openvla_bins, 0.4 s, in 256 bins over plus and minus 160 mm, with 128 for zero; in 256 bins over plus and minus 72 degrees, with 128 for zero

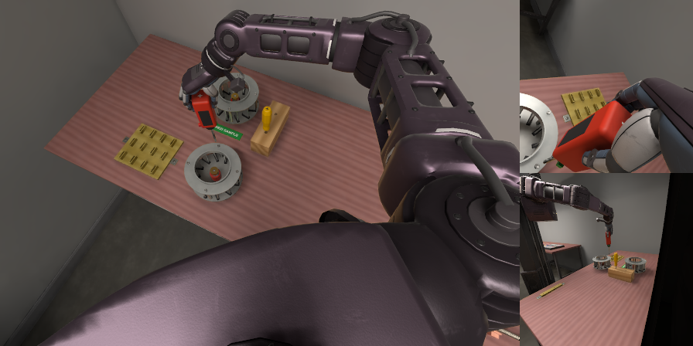R -140 -167 593, -1 37 93, -99 11 -6, 36, tips 14 15 104, 18 63 105, 3 63 105, -11 61 102, -23 59 92. Base. Head -20 67. Camera 787, 0 -39 -92

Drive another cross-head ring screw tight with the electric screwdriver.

101 145 115 129 137 148 65 128 128 128 128 128 128 128 128 128 128 128 128 128 128 128 128 128 128 128 128
